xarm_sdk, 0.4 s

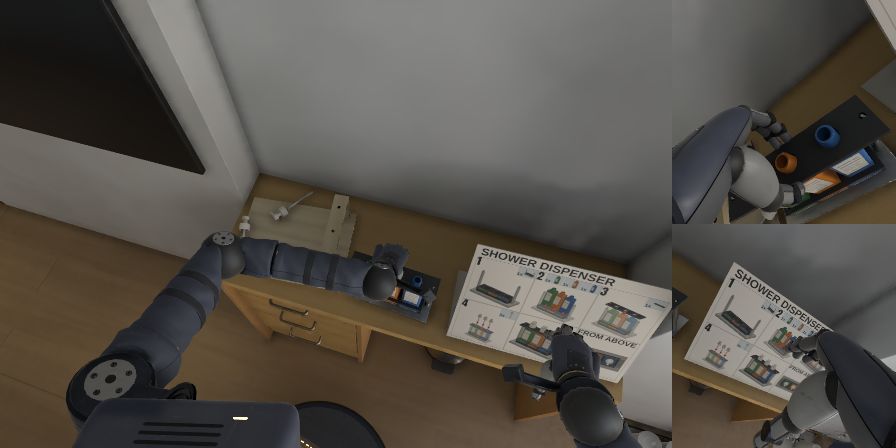R 429 -350 1143, 0 0 -100, 100 0 0, 96, tips 15 -12 123, 21 106 124, 4 106 125, -13 107 122, -28 104 102. L 550 -20 967, 0 2 -100, -100 -6 0, 50, tips 15 -14 124, 24 -79 125, 6 -79 125, -10 -43 56, -22 -42 51. Base. Camera 157 -108 1995, 40 24 -89, 42 -90 -6
right.set_servo_cartesian([429.5, -349.8, 1142.7, 180.0, 0.0, 90.0])
right.set_gripper_position(850)
right.move_thumb(15.0, -12.0, 123.1)
right.move_index(21.1, 105.7, 124.2)
right.move_middle(4.0, 106.3, 125.3)
right.move_ring(-12.5, 106.7, 121.6)
right.move_little(-28.1, 104.4, 102.2)
left.set_servo_cartesian([549.9, -20.0, 967.3, -179.9, 0.9, -86.5])
left.set_gripper_position(442)
left.move_thumb(15.1, -14.1, 124.3)
left.move_index(23.8, -78.9, 125.3)
left.move_middle(5.9, -79.0, 125.5)
left.move_ring(-10.3, -43.0, 56.1)
left.move_little(-21.9, -41.7, 51.3)
base.move(0.0, 0.0, 0.0)

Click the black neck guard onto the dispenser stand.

right.set_servo_cartesian([430.0, -349.9, 1142.7, 180.0, 0.0, 90.0])
left.set_servo_cartesian([549.3, -19.4, 955.5, -180.1, 0.9, -86.5])
left.set_gripper_position(290)
left.move_thumb(18.8, -55.4, 111.7)
left.move_index(22.5, -58.3, 121.3)
left.move_middle(5.6, -59.0, 119.1)
left.move_ring(-10.4, -42.6, 56.5)
left.move_little(-21.2, -40.8, 52.1)
base.move(-0.2, 0.0, 0.0)
